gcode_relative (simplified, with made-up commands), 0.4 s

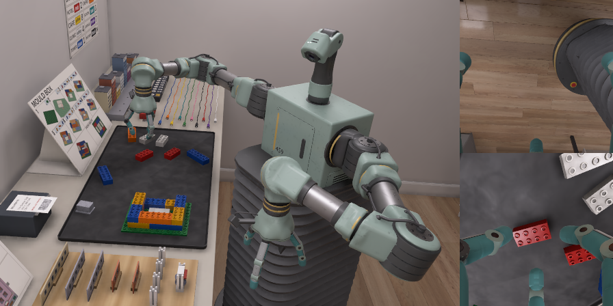R 329 -548 102, 2 0 -100, -90 44 -2, 59, tips 0 -37 147, 32 19 147, -32 19 146. L 372 256 133, 0 0 -100, 0 -100 0, 142, tips 0 82 147, 71 -41 147, -71 -41 147. Base. Camera 926 828 843, -52 -71 -48, -83 55 8

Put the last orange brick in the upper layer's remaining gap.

T1 G91 G1 X-17.2 Y-103.7 Z-6.4 A0.7 B0.6 C2.1 S58.8
T2 G91 G1 X0.0 Y0.0 Z0.0 A0.1 B0.0 C0.0 S142.1
